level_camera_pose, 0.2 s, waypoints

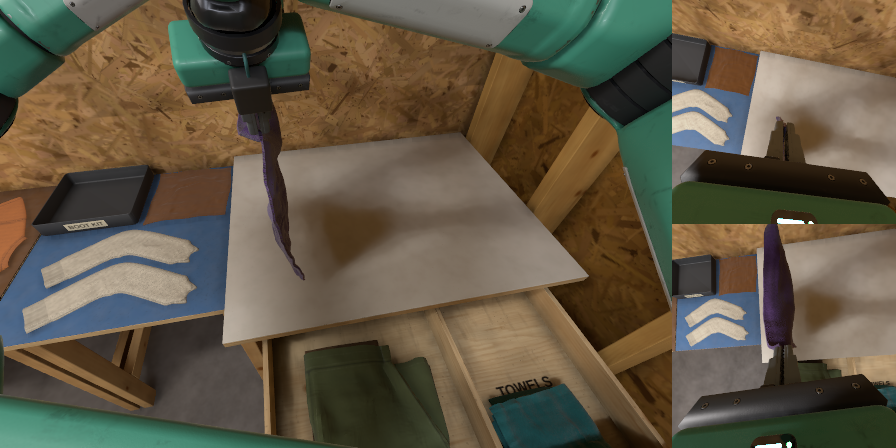R -94 183 337, -13 88 45, 96 0 27, 3. L -141 183 573, -8 89 44, 98 0 19, 4. Base. Head 7 47. Camera 778, 0 74 68, 100 0 0
R476546334487588545596500527003 L465546393492589544598500519004 B500500500 E500500

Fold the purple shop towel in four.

R476546334487588545596500527006 L465546393491589544598500519000
